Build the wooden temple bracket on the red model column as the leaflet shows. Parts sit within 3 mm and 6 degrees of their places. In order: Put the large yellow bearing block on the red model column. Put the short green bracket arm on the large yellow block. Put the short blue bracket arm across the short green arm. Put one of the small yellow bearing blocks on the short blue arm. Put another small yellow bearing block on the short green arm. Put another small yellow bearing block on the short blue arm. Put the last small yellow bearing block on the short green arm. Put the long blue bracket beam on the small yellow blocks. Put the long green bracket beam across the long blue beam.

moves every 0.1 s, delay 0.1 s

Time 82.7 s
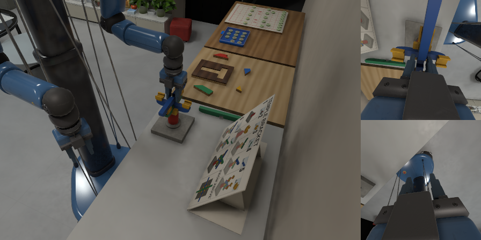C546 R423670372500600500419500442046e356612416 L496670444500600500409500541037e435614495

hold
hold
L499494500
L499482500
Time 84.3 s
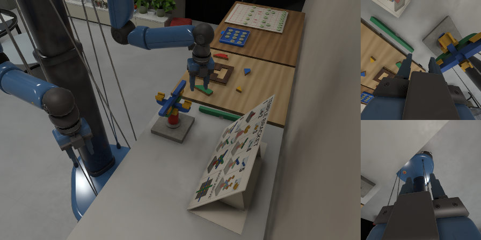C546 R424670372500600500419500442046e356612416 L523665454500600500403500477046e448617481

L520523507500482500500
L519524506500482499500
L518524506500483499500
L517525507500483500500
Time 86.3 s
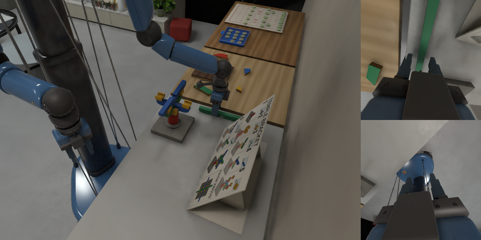C546 R423670372500600500419500442046e356612416 L546707463500600500464500407046e473616475

L500506500
hold
L499500500
hold
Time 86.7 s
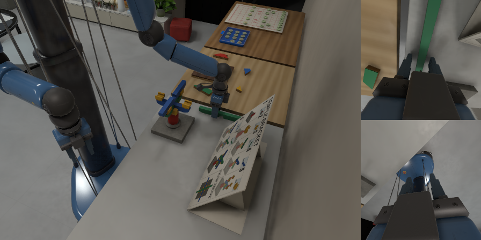C546 R424670372500600500419500442046e356612416 L546709463500600500464500407046e475615475

L500500500500500500463
hold
hold
hold
hold
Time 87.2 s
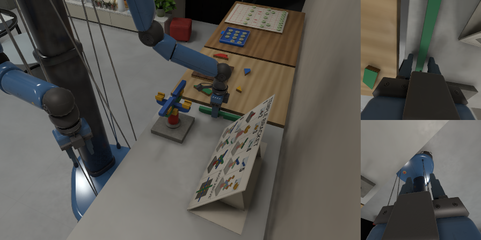C546 R424670372500600500419500442046e356612416 L546709463500600500464500407034e475615475

hold
hold
hold
L500498500
L500489500
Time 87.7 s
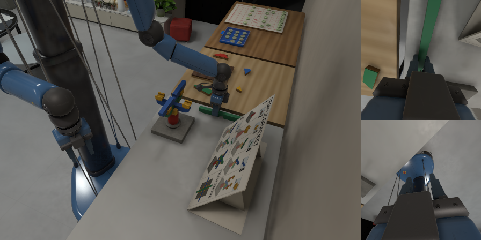C546 R424670372500600500419500442046e356612416 L546709463500600500464500407017e475615475

L500478499
L499466495
L498457489500501500500
L496452486499501499500
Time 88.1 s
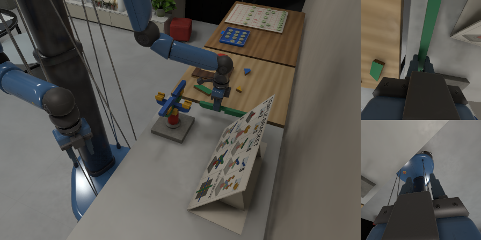C546 R424670372500600500419500442046e356612416 L546698462501600500464500407017e470616476

L493450485
L489450486499501499500
L486452487499501498500
L480454488
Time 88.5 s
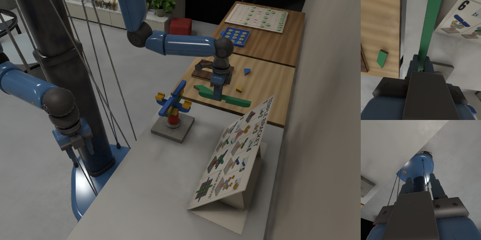C546 R424670372500600500419500442046e356612416 L542676456503600499462500407017e464617476

L474456489500500499500
L466463491
L459470493499501500500
L454478495499501501500
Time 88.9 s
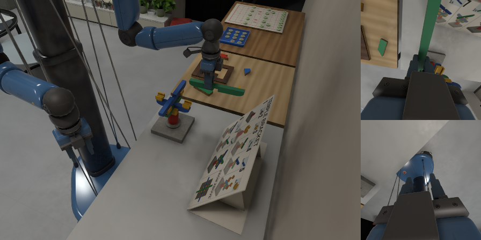C546 R424670372500600500419500442046e356612416 L529658451505600499462501408017e455618478

L450487496500501502500
L448496497501501503500
L447503497501501503500
L451509496500501503500
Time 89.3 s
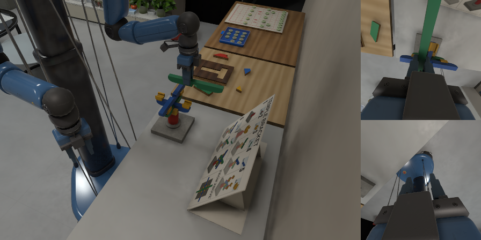C546 R423670372500600500419500442046e356612416 L507653448503600499461500408017e441616486

L457514496500501502500
L467516497
L479515498500500501500
L490509499
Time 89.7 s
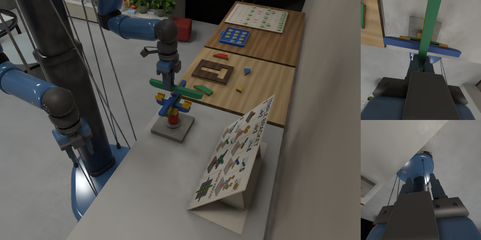C546 R423670372500600500419500442046e356612416 L491659447501600500460500409017e432612499

L497503500500500501500
hold
hold
L500500500
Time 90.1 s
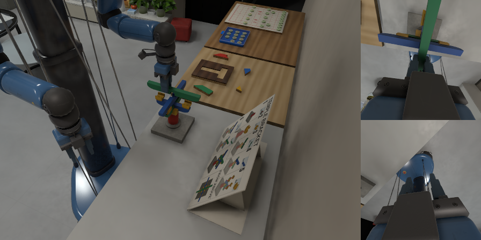C546 R424670372500600500419500442046e356612416 L489660446500600500460500408017e431611501

L500502499501500500500
L500504499
L500505500
L500505500
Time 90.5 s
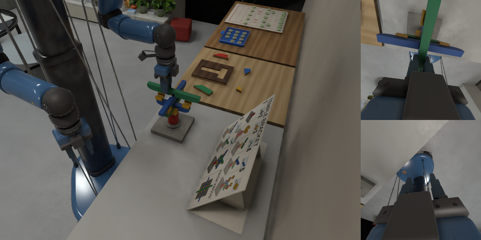C546 R423670372500600500419500442046e356612416 L489662446500600501460500408017e432611501

L500505500
L500505500
L500505500
L500505500
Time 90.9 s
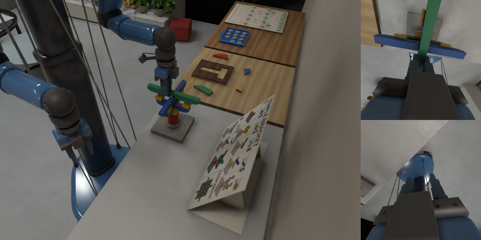C546 R423670372500600500419500442046e356612416 L489664446500600501460500408017e432611501

L500505500
L500505500
L500505500
L500505500
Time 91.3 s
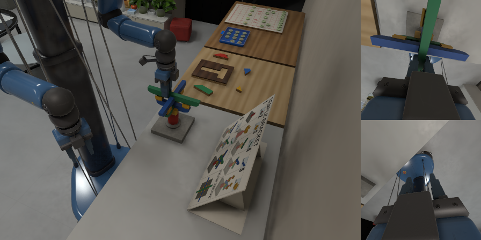C546 R424670372500600500419500442046e356612416 L489667446500600501460500408017e432611501

L500505500
L499505500
hold
hold
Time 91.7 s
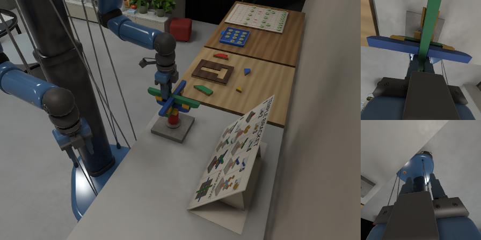C546 R424670372500600500419500442046e356612416 L489669446500600500460500408017e432611501

hold
L500500500500500500540
L500500500500500500540
L500500500500500500540
L500500500500500501540
L500500500501500501536
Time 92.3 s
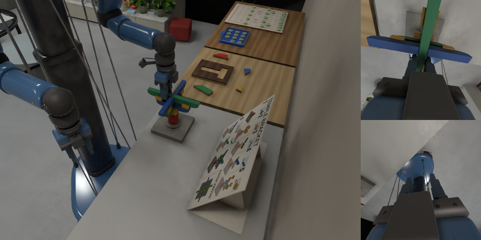C546 R423670372500600500419500442046e356612416 L489669446500600500460500408031e431611502

hold
L500500500500500500500
hold
L500498501
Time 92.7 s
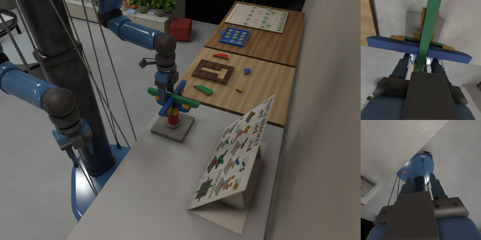C546 R424670372500600500419500442046e356612416 L489669446500600501460501408059e432611501

L500489500
L499479501
L493471507
L488468513
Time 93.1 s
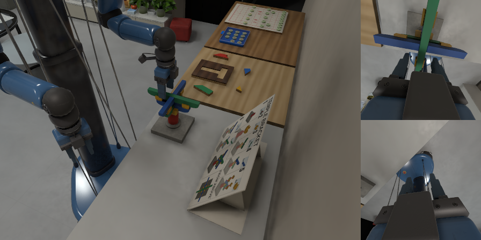C546 R424670372500600500419500442046e356612416 L489662447500600501460500408059e432611501

L488472512
L490480509
L495490505
hold
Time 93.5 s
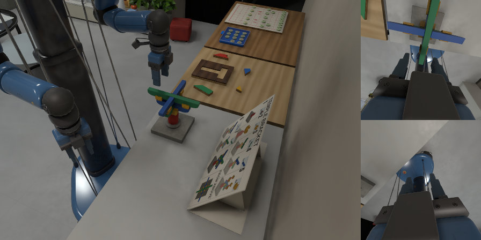C546 R423670372500600500419500442046e356612416 L483652451500600501460500408059e428609505

hold
hold
hold
hold
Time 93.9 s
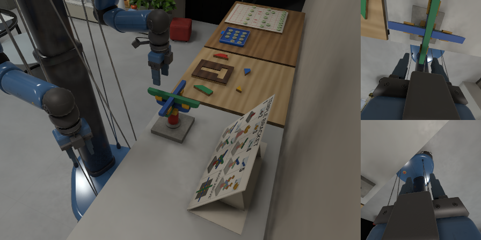C546 R424670372500600500419500442046e356612416 L484652451499600501460501408059e427609505

hold
hold
hold
hold
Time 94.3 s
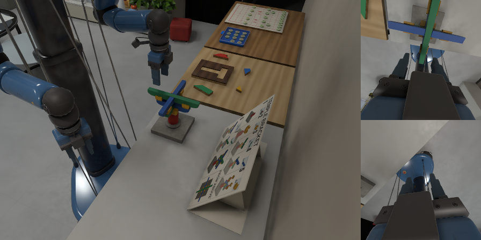C546 R423670372500600500419500442046e356612416 L484652451500600501460501408059e427609505

hold
hold
hold
hold
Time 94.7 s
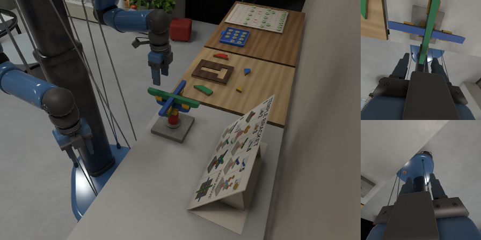C546 R424670372500600500419500442046e356612416 L484652451500600501460501408059e427609505

hold
hold
hold
hold
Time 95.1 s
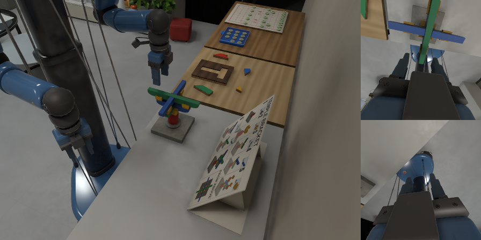C546 R423670372500600500419500442046e356612416 L484652451500600501460501408059e427609505

done
